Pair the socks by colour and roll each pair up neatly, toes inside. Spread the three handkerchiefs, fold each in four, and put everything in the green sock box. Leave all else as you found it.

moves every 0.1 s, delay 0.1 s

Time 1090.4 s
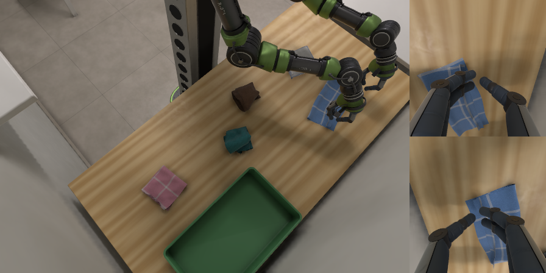C571 R633727353505600495427507568006t500488645i512511647m488512646e532668387 L668727389504600494559493420004t500510645i512489647m488489646e588671464

R486504521500493500500t500501500i500499500m500499500 L470504521
R488506518500493500500t500504499i500497499m500497499 L474506518
R491509514500494500500t500506497i500495498m500495498 L480509514
R495514508t500497501i500502501m500500501 L489514508
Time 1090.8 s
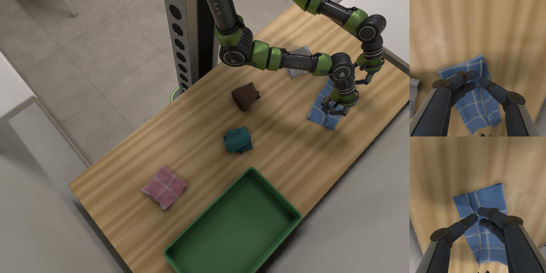C571 R629728359505600496422507562000t500491644i512508646m488510646e528670389 L659728395504600494559493420004t500511646i512490647m488490646e581673469

R497520504 L494520504
R498522501t500495503 L498522501
R499519500 L499520500
R499512500 L499512500
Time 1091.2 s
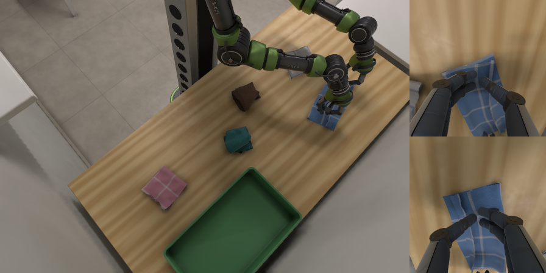C571 R628734361505600496420507560003t500489645i512509646m488509646e526670390 L657734397504600494559493420004t500511646i512490647m488490646e578674471

hold
hold
hold
hold
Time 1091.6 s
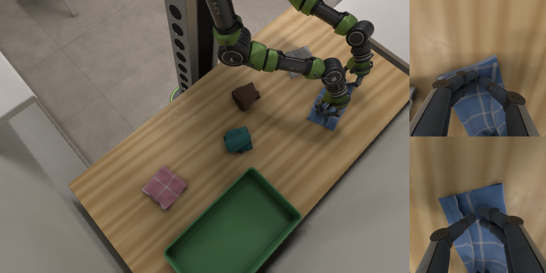C571 R628738361505600496420507560003t500489646i512510646m488510646e527670390 L656738397504600494559493420004t500511646i512490647m488490646e579674471

hold
R499500500 L499500500
R499501501 L499501500
L499502500
R499501500
R499501500 L500501500
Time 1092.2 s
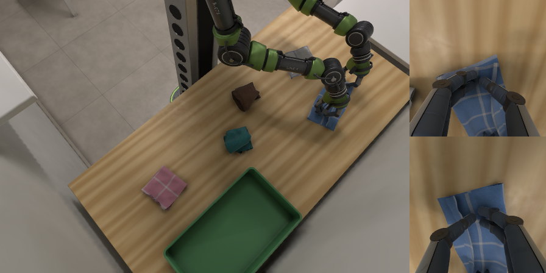C571 R628738361505600496420507560003t500489646i512510646m488510646e527670390 L656738397504600494559493420004t500511646i512490647m488490646e579674471

L500501500
hold
hold
R499500500t500496500i500504500m500504500 Lt500504500i500495500m500496500
R500500500501499500500t500488500i500513500m500513500 L500501499501501500500t500512500i500485500m500488500
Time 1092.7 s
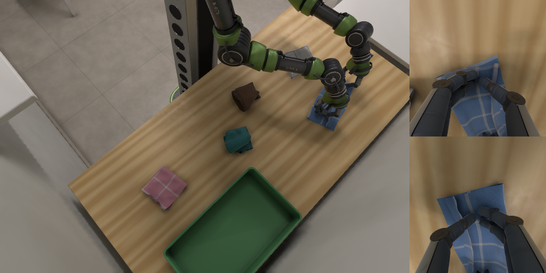C571 R628738361505600496420507560005t500488646i512510647m488510647e527670390 L657739397504600494559493420005t500512646i512490646m488489646e579674471

R501500499t500480500i500520500m500520500 L501501498t500520500i500474499m500480500
R503500498501499501500t500475499i500524500m500524500 L501501498502501501500t500525499i500466498m500474500
R503500498501500501500t500476500i500525500m500525500 L501501498t500524499i500463496m500470499
R503501498t500483500i500521500m500521500 L501501498t500515500i500470497m500474499
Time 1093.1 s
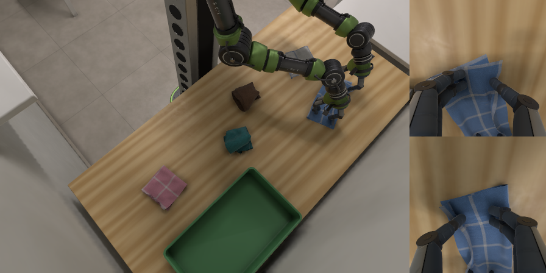C571 R629739361505600497420505559054t500463646i512534647m488534647e528670389 L657739396503600496559495419059t500538645i512458645m488466646e580673469

R502501498501500501500i500517499m500516499 L501502497501500501500t500506500i500485499m500480499
R502501498t500497500i500512499m500511499 L501501497i500506502m500486499
R502501497500500501500i500508499m500507499 L501501497501500501500i500513503m500492500
R502500497500500501500i500505500m500504500 L501501497i500512503m500497501
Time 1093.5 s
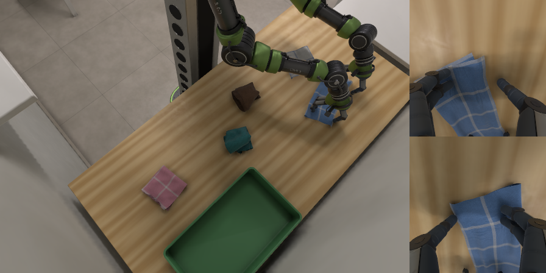C571 R630739360503600498420504559079t500454646i512550646m488550646e530669389 L658739395502600497559497419078t500544645i512450645m488448645e582673468

R502500498i500502500m500501500 L501501497i500510502m500501501
R502500498i500499501m500499501 L501501497500500500500i500509501m500507501
R503500498i500497501m500497501 L501501497i500509501m500509501
R503501497500500500500i500496501m500496501 L501501496i500508501m500509501
